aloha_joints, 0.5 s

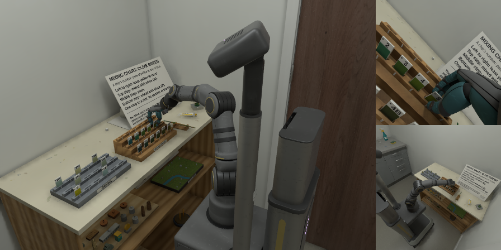R joints 57 19 28 90 24 37 -48, 537 -218 875, 14 2 -99, 99 -1 14, 16, tips 13 25 104, 18 54 105, 4 53 105. Torso joints 348. Base. Camera -280 794 1535, 47 -75 -46, -86 -51 -3
[0.996, 0.338, 0.494, 1.572, 0.425, 0.637, -0.830, 0.20, 0.013, 0.025, 0.104, 0.018, 0.054, 0.105, 0.004, 0.053, 0.105, 0.348, 0.000, 0.000, 0.000]

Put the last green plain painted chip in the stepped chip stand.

[0.930, 0.238, 0.468, 1.454, 0.357, 0.806, -0.659, 0.20, 0.013, 0.024, 0.104, 0.018, 0.055, 0.105, 0.004, 0.054, 0.105, 0.348, 0.000, 0.000, 0.000]
